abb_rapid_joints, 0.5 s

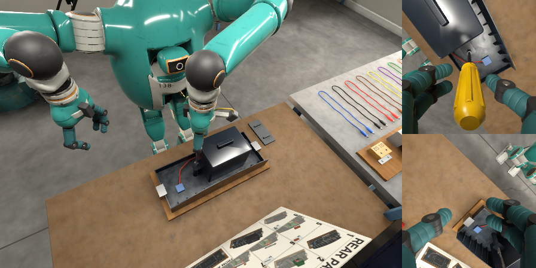R joints 111 96 -83 122 115 -94 -85, 337 -316 295, 0 0 -100, -69 72 0, 40, tips 0 -29 145, 12 28 147, -12 28 146. L joints 122 25 -90 71 -62 85 32, 456 -66 271, 1 1 -100, 81 -59 0, 39, tips 0 28 145, 12 -27 146, -12 -28 146. Torso joints 486. Base. Camera 704 -227 742, -46 31 -83, 47 88 6
T_ROB_R: MoveAbsJ [111.5,96.3,-83.5,121.8,115.3,-93.6,-85.1], vmax, fine, tool0;
T_ROB_R: g_MoveTo 40.3;
T_ROB_R: Set_thumb [0.0,-29.4,145.1];
T_ROB_R: Set_index [11.5,28.1,146.7];
T_ROB_R: Set_middle [-11.5,28.0,146.5];
T_ROB_L: MoveAbsJ [121.6,24.9,-90.2,71.2,-61.8,85.3,32.1], vmax, fine, tool0;
T_ROB_L: g_MoveTo 38.7;
T_ROB_L: Set_thumb [0.0,28.5,145.2];
T_ROB_L: Set_index [11.5,-27.2,146.5];
T_ROB_L: Set_middle [-11.5,-27.5,146.4];
Set_torso [485.6];
Set_base [0.0,0.0,0.0];

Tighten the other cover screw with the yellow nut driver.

T_ROB_R: g_MoveTo 40.2;
T_ROB_R: Set_thumb [0.0,-29.5,145.1];
T_ROB_R: Set_index [11.5,27.6,146.6];
T_ROB_R: Set_middle [-11.5,28.4,146.4];
T_ROB_L: MoveAbsJ [126.9,25.6,-98.7,73.0,-53.8,79.3,96.4], vmax, fine, tool0;
T_ROB_L: g_MoveTo 38.8;
T_ROB_L: Set_thumb [0.0,27.9,145.3];
T_ROB_L: Set_index [11.5,-27.0,146.4];
T_ROB_L: Set_middle [-11.5,-27.1,146.5];
Set_base [0.0,-0.1,0.0];
